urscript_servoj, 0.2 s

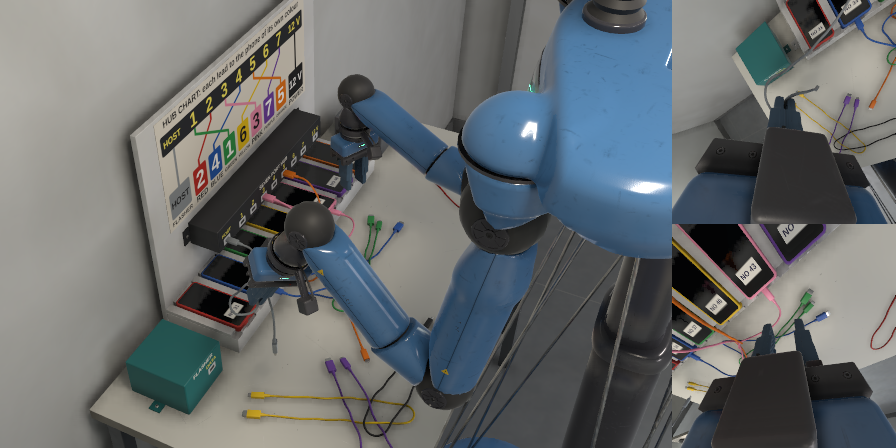R joints 11 17 95 0 -112 16, 522 -298 926, 1 0 -100, -45 -89 0, 30. L joints -2 1 137 0 -111 -43, 468 203 1055, 47 -1 -88, -63 -71 -32, 3. Torso joints 737. Base. Camera -89 1056 2106, 33 -68 -66, -90 -44 1
servoj([0.1838, 0.2917, 1.6649, -0.0003, -1.9489, 0.2873]) # right
rq_move(174) # right
servoj([-0.0334, 0.0230, 2.3927, -0.0007, -1.9304, -0.7518]) # left
rq_move(246) # left
set_torso([0.737])
set_base([0.000, 0.000, 0.0000])

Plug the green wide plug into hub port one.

servoj([0.2560, 0.1904, 1.7028, 0.0013, -1.8979, 0.4351]) # right
servoj([-0.0341, 0.0229, 2.3928, -0.0017, -1.9302, -0.7515]) # left
rq_move(241) # left
set_base([0.000, 0.000, 0.0001])
